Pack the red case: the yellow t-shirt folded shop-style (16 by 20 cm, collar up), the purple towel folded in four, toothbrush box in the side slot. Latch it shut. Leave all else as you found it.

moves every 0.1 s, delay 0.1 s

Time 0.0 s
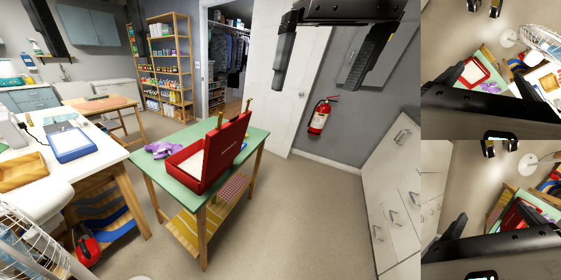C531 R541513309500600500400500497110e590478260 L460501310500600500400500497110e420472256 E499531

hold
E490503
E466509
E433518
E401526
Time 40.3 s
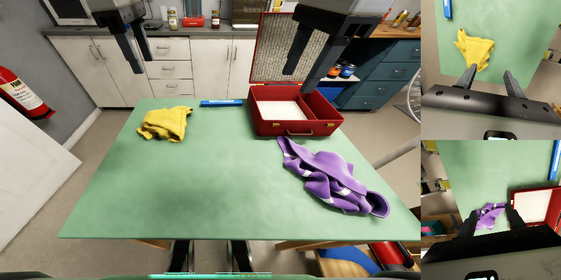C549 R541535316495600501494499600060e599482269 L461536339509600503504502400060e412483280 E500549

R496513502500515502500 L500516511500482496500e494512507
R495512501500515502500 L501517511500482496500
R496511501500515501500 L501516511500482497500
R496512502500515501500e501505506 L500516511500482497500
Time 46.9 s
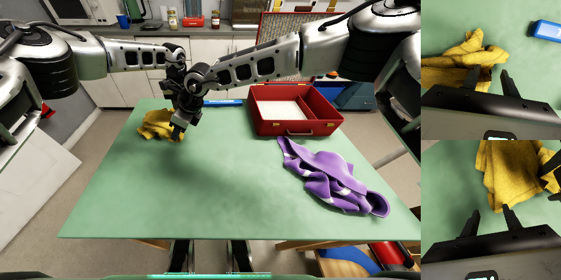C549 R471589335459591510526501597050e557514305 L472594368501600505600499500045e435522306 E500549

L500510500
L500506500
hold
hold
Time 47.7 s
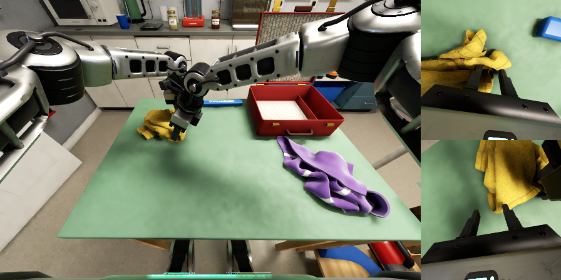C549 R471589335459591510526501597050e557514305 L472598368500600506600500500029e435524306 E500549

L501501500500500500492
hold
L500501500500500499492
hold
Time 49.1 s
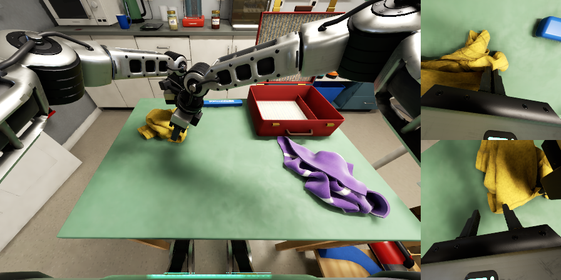C549 R471589335459591510526501597050e557514305 L473597368500600506600500500004e435523306 E500549

L501482498503500500500
L502479498503500500500
L502477499503500500500
L502478499503500500500
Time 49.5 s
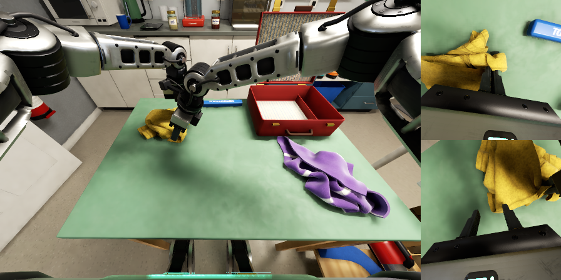C549 R471589335459591510526501597050e557514305 L473589368500599510600500500004e432517305 E500549

L502480498502500500500
L501485498501500500500
L501489499501500500500
L501494500
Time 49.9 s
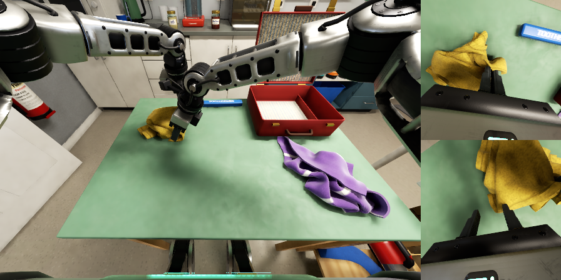C549 R471589335459591510526501597050e557514305 L474581367500599513600500500004e430512304 E500549

hold
hold
hold
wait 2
R496501499500500499482
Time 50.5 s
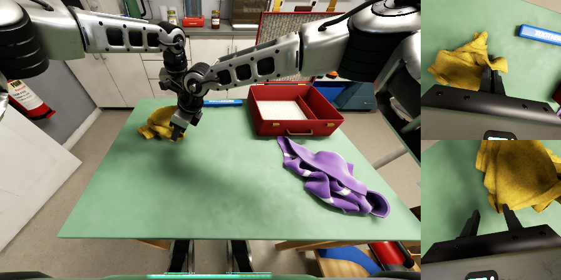C549 R471589335459591510526501597050e557514305 L474580367500599514600500500004e430512304 E500549

R491502498500500498500
R486503498499500497500
R484505498499500496500
R487509498499500495500
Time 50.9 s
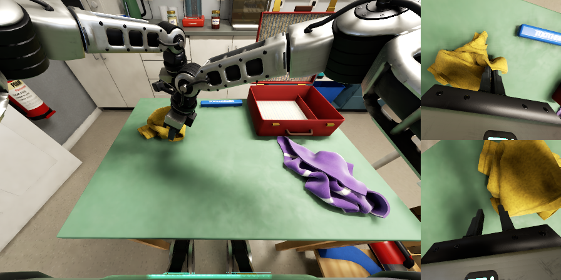C549 R466590334463592509526500597032e550515305 L474580367500599514600500500004e431512304 E500549

R492511498499500496500
R496513500500500498500
R499514501 L500500500
R500512501
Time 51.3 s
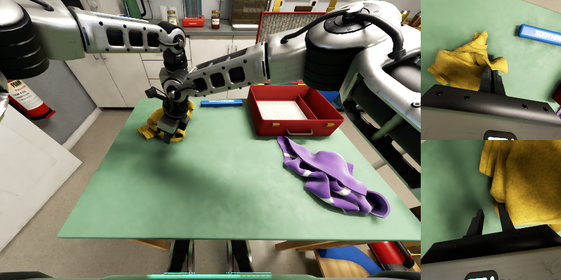C549 R463595334467594509526500597032e545517305 L474580367500599514600500500004e431512304 E500549

R500509501500500500500
R500505501
R500502500
hold
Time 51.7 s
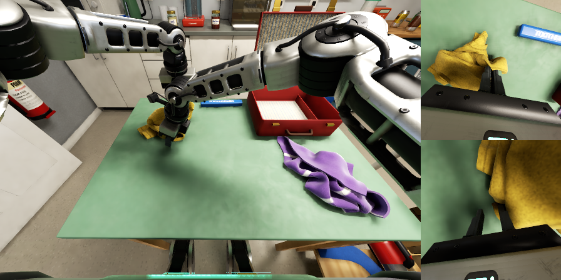C549 R463598334467594509526500597032e544520306 L474580367500599514600500500004e430512304 E500549

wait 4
R500502500
R500503501
R500504500
R500505500
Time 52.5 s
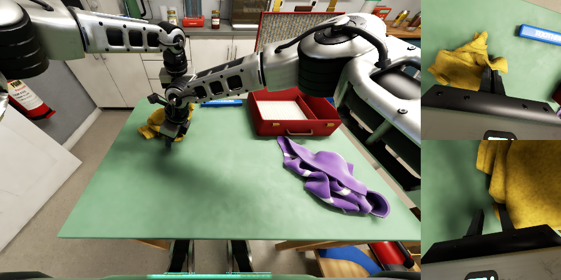C549 R463599334467594509526500597032e544520306 L474580367500599514600500500004e430512304 E500549

R500505500
R500505500
R500500500
hold
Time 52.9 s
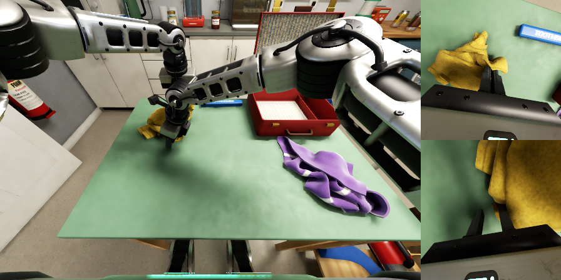C549 R463600334467594509526499597032e544521306 L474580367500599514600500500004e430512304 E500549

hold
hold
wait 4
R500501499
R500502499
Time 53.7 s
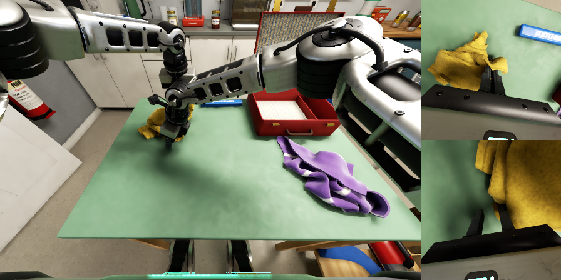C549 R463600334467594509526500597032e544521306 L474580367500599514600500500004e430512304 E500549

R500502500
R499503500
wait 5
R500503500499500500492
hold
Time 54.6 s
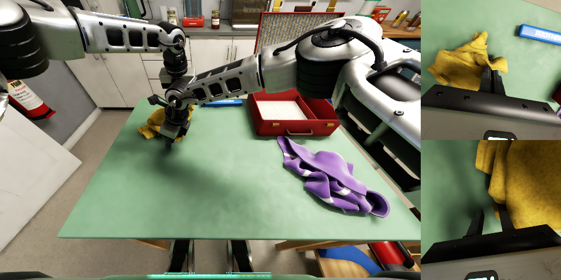C549 R463600334467594509526500597032e544521306 L474580367500599514600500500004e430512304 E500549

hold
R500503499500500500492
hold
R500503499499500500493
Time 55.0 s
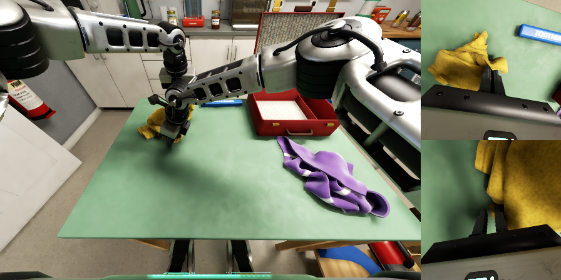C549 R463600335467594510526499597017e544521306 L474580367500599514600500500004e430512304 E500549

hold
R500503499499499500496
R499504499
R499504499500500500497
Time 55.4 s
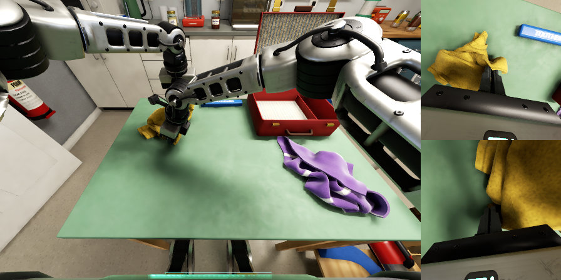C549 R463600335467594509526500597002e544521306 L474580367500599514600500500004e430512304 E500549

hold
hold
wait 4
R500503499499500498528
R500502499
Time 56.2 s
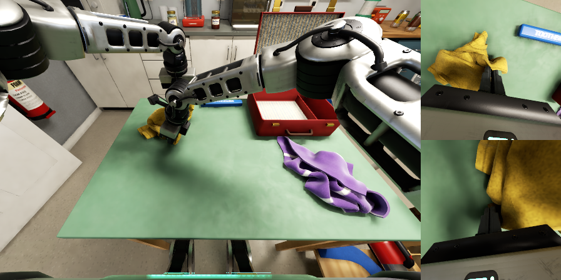C549 R463600335467594509526499597000e544521306 L474580367500599514600500500004e430512304 E500549

R501501501498499497500
R502500503498499495500
R501500503498499494500
R501499503498498494500
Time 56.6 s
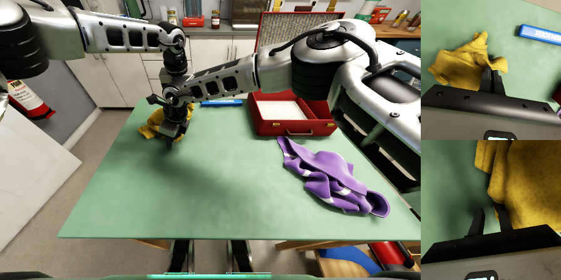C549 R463600335473596507525500597028e540522305 L474580367500599514600500500004e430512304 E500549

R501499504499498494500
R500500504499499494500
R500500504499499494500
R500500503499499495500
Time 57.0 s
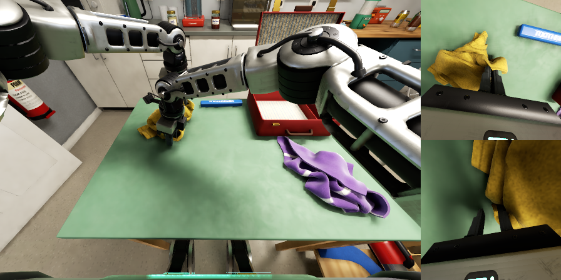C549 R464600336481598504523500597029e536523304 L474580367500599514600500500004e430512304 E500549

R501500502499499496500
R501500502499499497500
hold
hold
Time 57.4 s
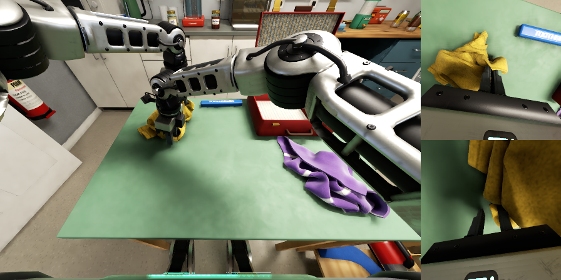C549 R464600337487599502521501598029e532524303 L474580367500599514600500500004e430512304 E500549

hold
R500501501
R500503501
R500504501
R500504501501500501500
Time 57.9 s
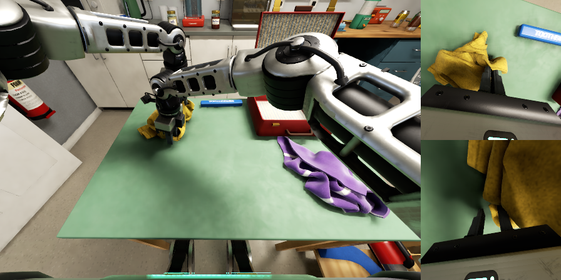C549 R464600338487599502521501598028e531525303 L474580367500599514600500500004e430512304 E500549

R500506501
R500500500500500500500
hold
hold
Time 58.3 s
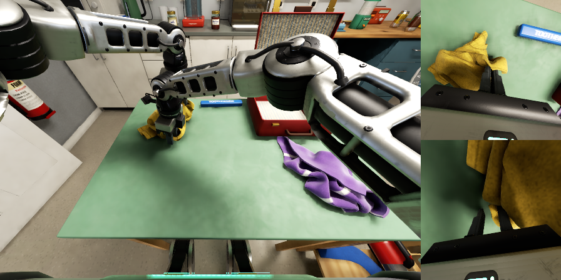C549 R464600338487599503521500598029e532524303 L474580367500599514600500500004e430512304 E500549

hold
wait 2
R500501500501500500500
R500502500504500497500
R500502500505501495500
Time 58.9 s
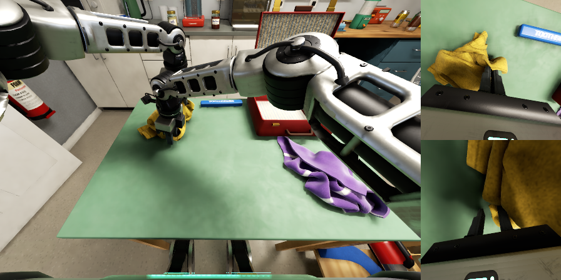C549 R464601338487599504521498598028e531524303 L474580367500599514600500500004e430512304 E500549

R500502499504500497500
R500502499
hold
R500503500
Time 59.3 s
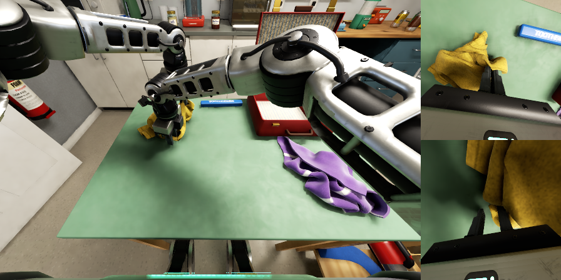C549 R464601338491599509521493597028e530523302 L474580367500599514600500500004e430512304 E500549

hold
hold
R500503500500500500492
hold
R500503500500500500492
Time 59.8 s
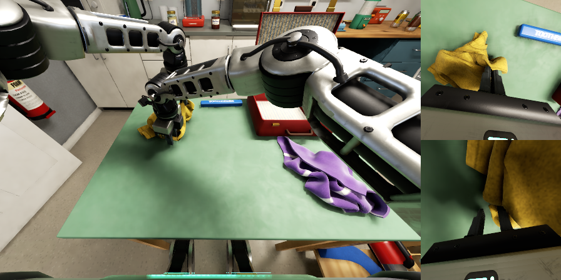C549 R464601338491599509521493598021e530523303 L474580367500599514600500500004e430512304 E500549

R500503500
R500503500500500500495
hold
R500503499499500500497
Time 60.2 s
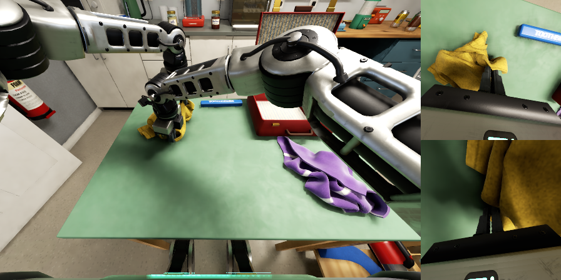C549 R464601338491599510521492597006e530523302 L474580367500599514600500500004e430512304 E500549

hold
hold
R500504499
R500504499500500500497
hold
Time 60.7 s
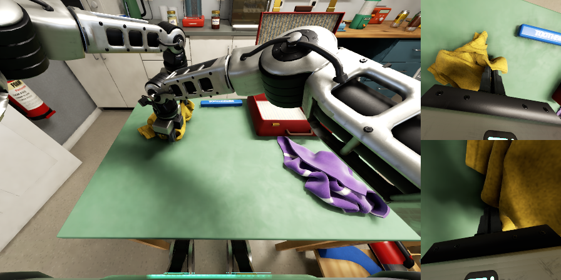C549 R464601338491599509521493597002e530523302 L474580367500599514600500500004e430512304 E500549

hold
R502499498498499500500 L499496500
R504493497 L498492500
R506485496498498501500 L498487499501500500500
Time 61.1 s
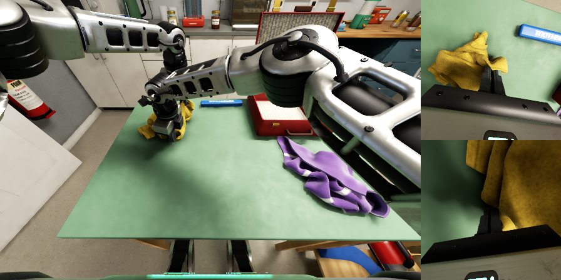C549 R465600337491599508520494598002e531522303 L474579367500599514600500500004e430511303 E500549

R507479495498497501500 L497484498
R509475495498496501500 L496481498501500500500
R510473495498496501500 L496480497501500500500
R510472494497496501500 L495478497
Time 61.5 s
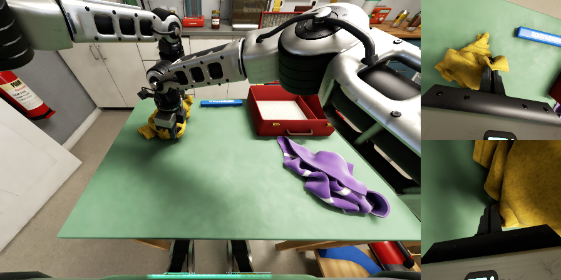C549 R468590335489599506516496599002e538515303 L472572366500599515600499501004e427507301 E500549

R510472494497495502500 L495478496501501501500
R510473495497495501500 L495478497502500501500
R510472496498496501500 L495479496
R510472496499496501500 L495479496502499500500
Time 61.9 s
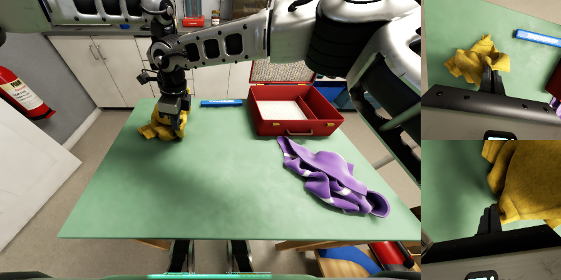C549 R472578333487599501509500600002e545509303 L470562365499598517600500501004e425502299 E500549

R511472496499496502500 L495479496502498500500
R510472496500497502500 L495479495502498500500
R510472496500497501500 L495479495502498500500
R510472496499496501500 L494478495502498500500
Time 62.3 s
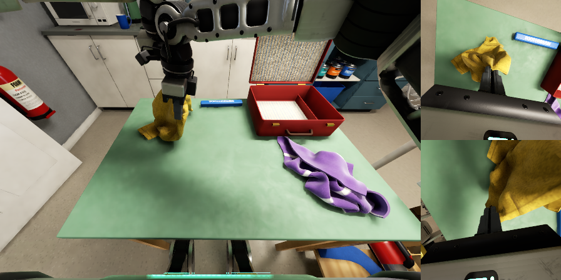C549 R477565331484599500504500600002e552503302 L468552362499598521600500503004e422497295 E500549

R510472497499496502500 L494478494502497501500
R510472497500496502500e512486494 L495479494503497501500
R510472496500496501500 L495479494503498500500
R510472496500497501500 L494479493502498500500
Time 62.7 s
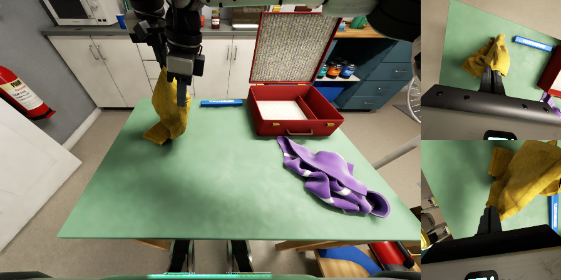C549 R481554330482598499498501600002e556498300 L466544360498597524600501507004e420493293 E500549

R510472497500497502500 L494479493502498500500
R510472498499496502500 L494479493502498501500e496488489
R510472497499496501500 L494478492502497501500e496488488
R510472497500496501500 L494479492502497500500e495490489
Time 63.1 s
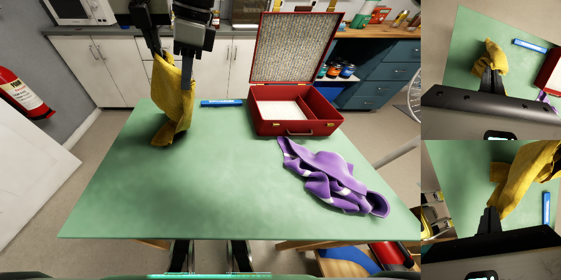C549 R486540328479598497492501600002e562493297 L463533357496596528599501511004e417487287 E500549

R510471497500496502500 L494479491502498500500
R510472498500497502500 L493479491502498501500
R510472498500497502500 L494479491502498500500
R509475498500496501500 L494481492502498500500
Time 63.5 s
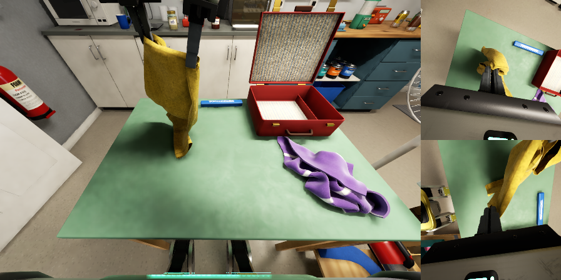C549 R490528327477597496487501599002e565490294 L460524353495595531599501514004e415484283 E500549

R508477499500497501500 L494483493502498500500
R506482499499498501500 L496487494502498501500
R505487499 L497490495
R503494500500499500500
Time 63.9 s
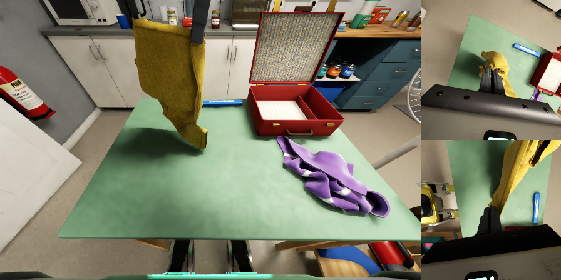C549 R493519327475597495483501599002e565488293 L458518350494594533599500517004e413482280 E500549

hold
hold
R500500500
hold
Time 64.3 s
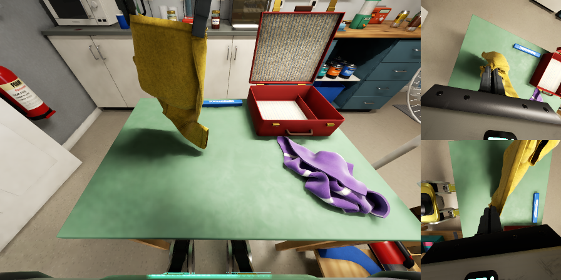C549 R494517327475597495482501598002e565488293 L458516349494594533599500517004e413481280 E500549

hold
hold
hold
hold
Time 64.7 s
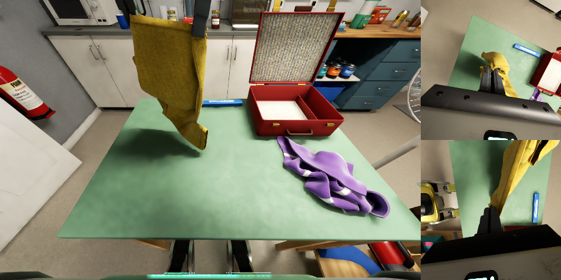C549 R494517327475597495483501598002e565488293 L458517349494594534599500517004e413481280 E500549

hold
hold
hold
hold
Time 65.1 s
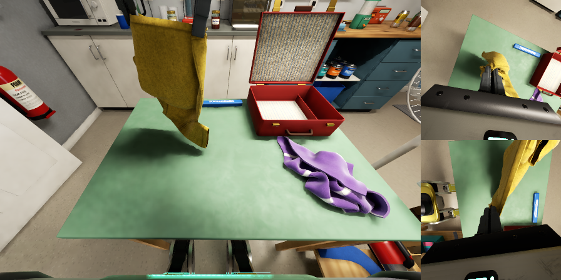C549 R494517327475597495483501598002e565488293 L458517349494594533599500517004e413481280 E500549

hold
hold
hold
hold
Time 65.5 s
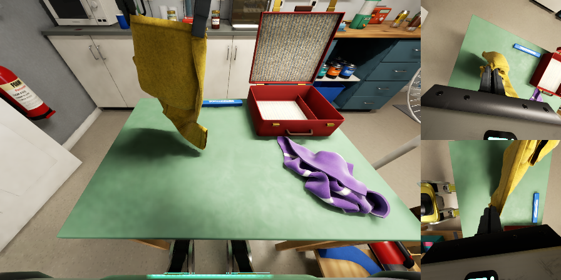C549 R494517327475597495483501598002e565488293 L458517349494594533599501517004e413481280 E500549

hold
hold
hold
hold
hold
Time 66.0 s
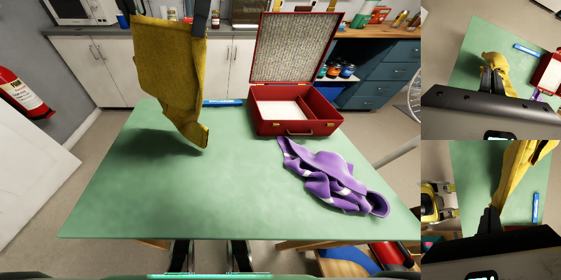C549 R494517327475597495483501598002e565488293 L458517349494594534599500517004e413481280 E500549

hold
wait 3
L500500500500500500540
L500500500500500500540
L500500500500500500538
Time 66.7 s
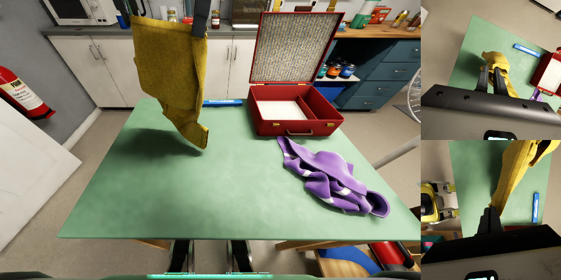C549 R494517327475597495483501598002e565488293 L458517349494594534599500517042e413481280 E500549

hold
hold
hold
hold
